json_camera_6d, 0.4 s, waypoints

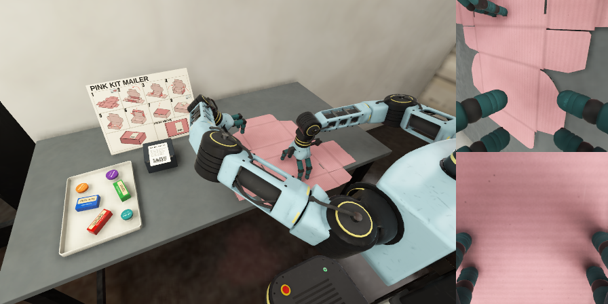R 276 61 913, -1 71 71, 37 66 -66, 108, tips 19 -62 131, 19 62 131, -19 62 131, -19 -62 131. L 40 -68 899, 60 37 71, -70 67 25, 37, tips 19 26 111, 19 -26 111, -19 -26 111, -19 26 111. Base. Camera 701, 0 -71 -70
{"right": {"position": [0.276, 0.061, 0.913], "rotation": [0.929, -0.256, 0.266, 0.369, 0.659, -0.656], "gripper": 0.108, "thumb": [0.019, -0.062, 0.131], "index": [0.019, 0.062, 0.131], "middle": [-0.019, 0.062, 0.131], "ring": [-0.019, -0.062, 0.131]}, "left": {"position": [0.040, -0.068, 0.899], "rotation": [0.384, 0.644, -0.662, -0.700, 0.670, 0.247], "gripper": 0.037, "thumb": [0.019, 0.026, 0.111], "index": [0.019, -0.026, 0.111], "middle": [-0.019, -0.026, 0.111], "ring": [-0.019, 0.026, 0.111]}, "base": [0.000, 0.000, 0.000]}

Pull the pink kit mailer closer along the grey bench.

{"right": {"position": [0.296, 0.089, 0.899], "rotation": [0.935, -0.251, 0.251, 0.355, 0.657, -0.665], "gripper": 0.093, "thumb": [0.019, -0.055, 0.132], "index": [0.019, 0.061, 0.131], "middle": [-0.019, 0.062, 0.131], "ring": [-0.019, -0.055, 0.134]}, "left": {"position": [0.035, -0.036, 0.966], "rotation": [0.384, 0.650, -0.656, -0.705, 0.665, 0.246], "gripper": 0.036, "thumb": [0.019, 0.027, 0.110], "index": [0.019, -0.026, 0.111], "middle": [-0.019, -0.026, 0.111], "ring": [-0.019, 0.026, 0.111]}, "base": [-0.001, -0.001, 0.001]}
